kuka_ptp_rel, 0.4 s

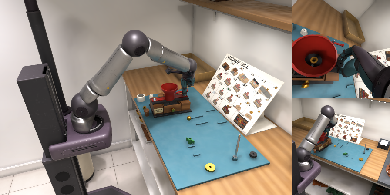R joints 16 43 31 85 18 38 -74, 606 153 111, 0 0 -100, 42 91 0, 22, tips 15 28 124, 24 65 125, 6 64 125, -10 43 56, -22 42 51. Torso joints 688. Base. Camera 113 -862 748, 22 83 -51, 96 -28 -5

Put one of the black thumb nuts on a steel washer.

PTP_REL {A1 0.04, A2 -0.06, A3 0.04, A4 0.08, A5 0.01, A6 -0.04, A7 -0.01}
GRIP(30.5)
SET_thumb({thumb_x -1.6, thumb_y -17.9, thumb_z 3.2})
SET_index({index_x 1.0, index_y 12.1, index_z 1.9})
SET_middle({middle_x 0.3, middle_y 10.6, middle_z 2.2})
